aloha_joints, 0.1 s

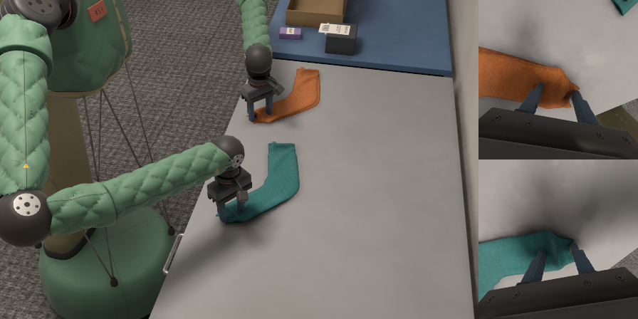R joints 49 61 -72 120 64 -80 93, 608 -294 795, 4 5 -100, -59 -81 -6, 49. L joints 50 49 -77 125 57 -91 30, 564 170 795, 3 4 -100, -67 -74 -5, 56. Torso joints 715. Base. Camera 960 -1402 1919, -22 74 -63, 96 28 -1
[0.878, 0.862, -1.338, 2.175, 0.988, -1.587, 0.529, 0.51, 0.854, 1.068, -1.259, 2.093, 1.109, -1.392, 1.629, 0.44, 0.715, 0.000, 0.000, 0.000]

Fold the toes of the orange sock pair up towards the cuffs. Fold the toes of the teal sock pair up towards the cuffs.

[0.881, 0.873, -1.333, 2.156, 0.996, -1.576, 0.504, 0.44, 0.860, 1.041, -1.259, 2.077, 1.105, -1.404, 1.638, 0.18, 0.715, 0.000, 0.000, 0.000]
